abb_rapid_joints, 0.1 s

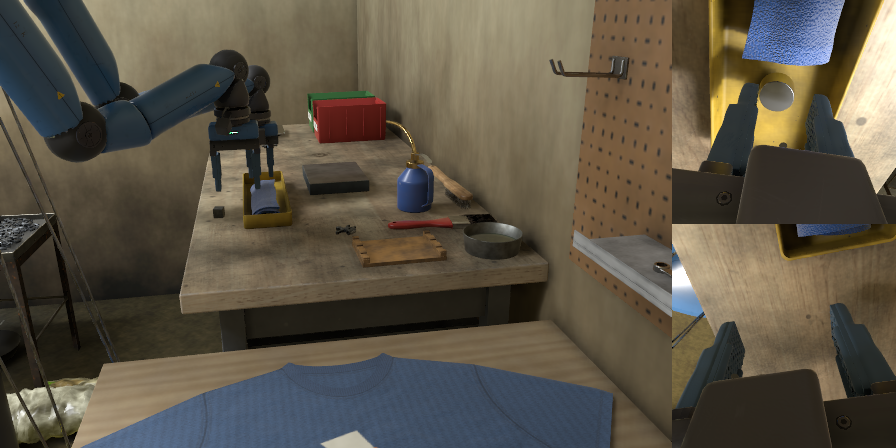R joints -39 20 89 0 -109 -51, 448 78 111, 0 0 -100, 100 0 0, 66. L joints 21 15 86 0 -101 -111, 499 378 55, 0 0 -100, -100 0 0, 38. Torso joints 832. Base. Camera 480 -1161 450, 12 93 -33, 99 -14 -3
T_ROB_R: MoveAbsJ [-38.6,19.8,89.1,-0.1,-109.1,-51.4], vmax, fine, tool0;
T_ROB_R: g_MoveTo 66.3;
T_ROB_L: MoveAbsJ [21.1,14.9,86.1,0.0,-100.9,-111.2], vmax, fine, tool0;
T_ROB_L: g_MoveTo 38.1;
Set_torso [831.8];
Set_base [0.0,0.0,0.0];

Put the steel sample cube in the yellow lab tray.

T_ROB_R: MoveAbsJ [-34.1,14.6,96.7,-0.2,-111.6,-55.9], vmax, fine, tool0;
T_ROB_L: MoveAbsJ [18.0,10.5,95.0,0.2,-105.6,-110.2], vmax, fine, tool0;
